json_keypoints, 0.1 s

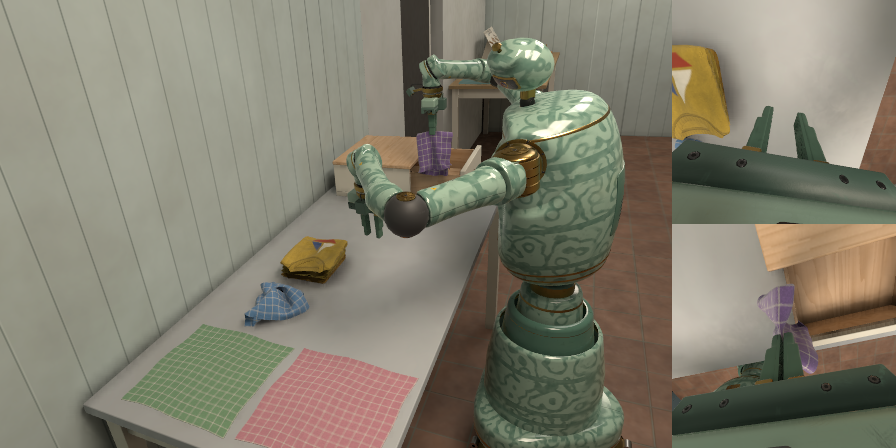R 440 -280 1060, 0 1 -100, 0 -100 -1, 2. L 452 262 932, -2 -8 -100, -98 20 0, 28. Base. Camera -48 1390 1558, 43 -79 -43, -90 -44 -9
{"right": {"points": [440.3, -280.4, 1180.2, 440.3, -268.5, 1060.3, 440.3, -290.7, 1060.1]}, "left": {"points": [454.2, 272.2, 1051.9, 428.4, 266.9, 932.4, 475.7, 257.3, 932.4]}, "base": [0.0, 0.0, 0.000]}

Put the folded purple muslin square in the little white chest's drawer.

{"right": {"points": [441.0, -327.4, 1181.7, 440.8, -317.4, 1061.7, 440.8, -337.4, 1061.7]}, "left": {"points": [454.2, 272.3, 1051.9, 428.4, 267.0, 932.4, 475.7, 257.4, 932.4]}, "base": [-0.1, 0.0, 0.000]}
